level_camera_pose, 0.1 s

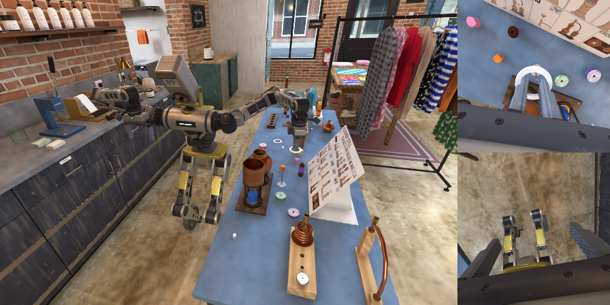R -442 470 956, 0 100 0, -96 0 29, 110. L 298 539 918, 1 100 0, -11 0 -99, 18. Base. Camera 751, -2 51 86, 100 4 0
R389618489500600500404500529110 L574635480501600500489500401018 B500500500

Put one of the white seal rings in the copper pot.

L574635480501600500489500401020
